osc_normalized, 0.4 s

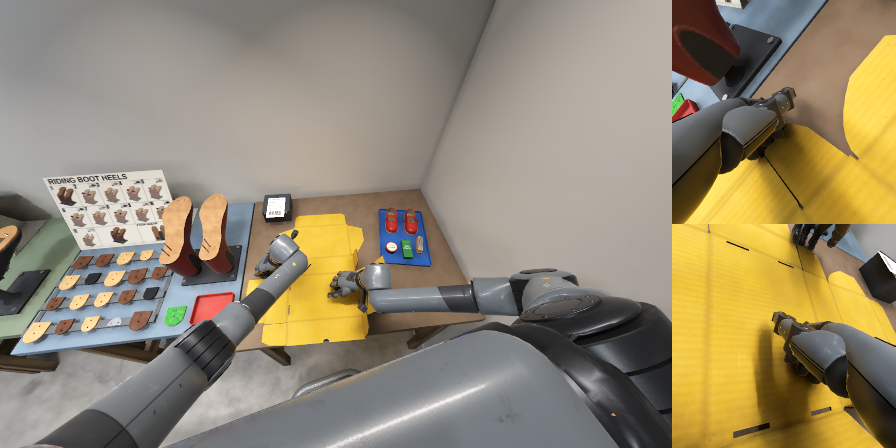R 398 -160 5, -11 -10 -99, 76 63 -15, 0, tips 67 95 80, 27 81 105, 6 79 107, -16 79 106. L 561 73 12, -10 -17 -98, -45 -87 20, 0, tips 67 -95 79, 27 -81 105, 6 -89 111, -16 -79 106. Base. Head -17 52. Camera 118 -21 805, 59 -18 -78, -30 -95 0

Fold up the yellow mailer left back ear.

[0.000, 0.000, 0.000, 0.000, 0.000, 0.000, 1.00, 0.000, 0.000, 0.000, 0.000, 0.000, 0.000, 0.000, 0.029, 0.014, 0.000, 0.000, 0.000, -0.008, -0.054, 0.189, 0.000, 0.000, 0.000, 1.00, 0.000, 0.000, 0.000, 0.000, 0.000, 0.000, 0.000, 0.022, -0.002, 0.000, 0.000, 0.000, 0.000, 0.000, 0.000, 0.000, 0.000]
